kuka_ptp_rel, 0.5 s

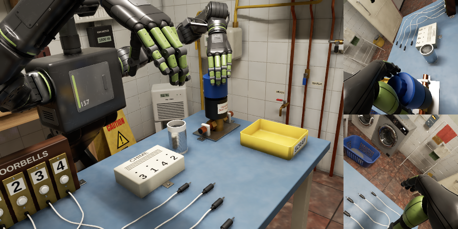R joints 110 30 -63 70 -110 101 -146, 577 -202 322, 0 0 -100, 100 0 0, 96, tips 15 -12 123, 21 106 124, 4 106 125, -13 107 122, -28 104 102. L joints 120 61 -98 100 120 -70 -19, 456 221 194, -1 0 -100, -51 86 0, 96, tips 16 11 123, 21 -104 124, 4 -105 126, -12 -105 122, -27 -101 104. Torso joints 285. Base. Camera 888 -551 430, -58 72 -38, 80 60 -9

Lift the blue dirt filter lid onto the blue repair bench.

L: PTP_REL {A1 0.05, A2 0.00, A3 -0.06, A4 0.01, A5 0.02, A6 0.02, A7 0.00}
L: GRIP(60.2)
L: SET_thumb({thumb_x -0.4, thumb_y -21.1, thumb_z 1.3})
L: SET_index({index_x 0.0, index_y 11.6, index_z 1.3})
L: SET_middle({middle_x 0.0, middle_y 18.8, middle_z 0.1})
L: SET_ring({ring_x 0.0, ring_y 17.1, ring_z -0.3})
L: SET_little({little_x 0.6, little_y 20.4, little_z 6.8})
